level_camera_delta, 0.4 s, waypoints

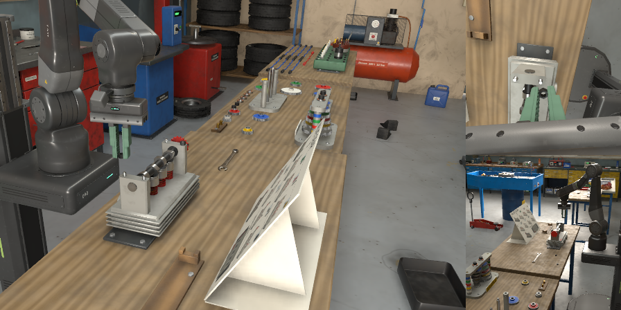R -225 378 866, 0 100 0, -100 0 8, 12. Base. Camera 1400, 2 40 92, 100 -5 0

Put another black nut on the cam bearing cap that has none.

R505528499500493499488 B500500500
